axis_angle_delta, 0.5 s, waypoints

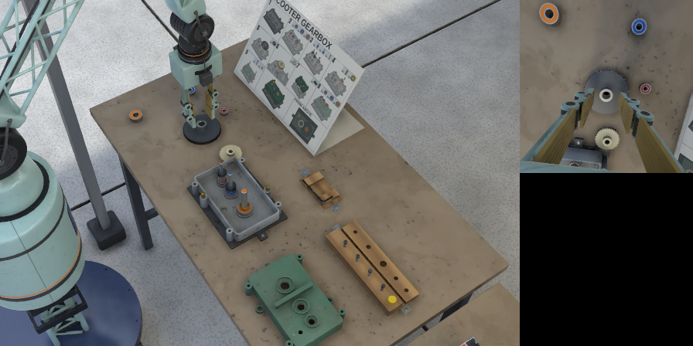R 596 59 73, -1 0 -100, 100 0 -1, 50. Camera 6 -1146 1547, 33 50 -80, 84 -55 0

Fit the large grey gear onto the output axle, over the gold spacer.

position: -0.1 0.0 -3.4; rotation: 0.91 -0.40 -0.10 0.5
